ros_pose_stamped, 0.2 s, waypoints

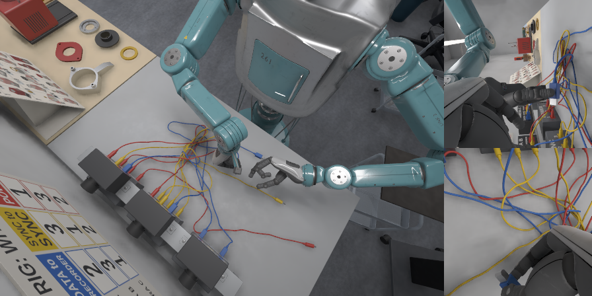R 446 80 103, -31 53 -79, 41 -68 -61, 1, tips 15 35 124, 16 58 125, 7 45 62. L 457 165 160, 76 -34 -55, 20 93 -30, 15, tips 15 -25 125, 15 -67 125, 6 -44 74. Base. Camera 658 155 809, -31 -20 -93, -63 78 4
right_pose: {position: {x: 0.4463, y: 0.0800, z: 0.1026}, orientation: {x: -0.913, y: -0.253, z: 0.083, w: 0.311}}
right_gripper: {position: 0.0013}
right_thumb: {thumb_x: 0.0154, thumb_y: 0.0351, thumb_z: 0.1238}
right_index: {index_x: 0.0160, index_y: 0.0580, index_z: 0.1253}
right_middle: {middle_x: 0.0065, middle_y: 0.0449, middle_z: 0.0623}
left_pose: {position: {x: 0.4568, y: 0.1650, z: 0.1600}, orientation: {x: 0.024, y: 0.881, z: -0.183, w: 0.436}}
left_gripper: {position: 0.0152}
left_thumb: {thumb_x: 0.0149, thumb_y: -0.0253, thumb_z: 0.1248}
left_index: {index_x: 0.0155, index_y: -0.0674, index_z: 0.1255}
left_middle: {middle_x: 0.0065, middle_y: -0.0438, middle_z: 0.0739}
base: {forward: 0.0000, left: 0.0000, turn_left: 0.000}

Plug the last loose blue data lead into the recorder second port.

right_pose: {position: {x: 0.4516, y: 0.0772, z: 0.1046}, orientation: {x: -0.919, y: -0.203, z: 0.083, w: 0.328}}
right_gripper: {position: 0.0000}
right_thumb: {thumb_x: 0.0213, thumb_y: 0.0722, thumb_z: 0.1040}
right_index: {index_x: 0.0238, index_y: 0.0217, index_z: 0.1037}
right_middle: {middle_x: 0.0065, middle_y: 0.0449, middle_z: 0.0621}
left_pose: {position: {x: 0.4509, y: 0.1486, z: 0.1554}, orientation: {x: -0.019, y: 0.871, z: -0.216, w: 0.442}}
left_gripper: {position: 0.0150}
left_thumb: {thumb_x: 0.0151, thumb_y: -0.0254, thumb_z: 0.1248}
left_index: {index_x: 0.0154, index_y: -0.0673, index_z: 0.1255}
left_middle: {middle_x: 0.0064, middle_y: -0.0438, middle_z: 0.0740}
base: {forward: 0.0000, left: -0.0001, turn_left: 0.000}
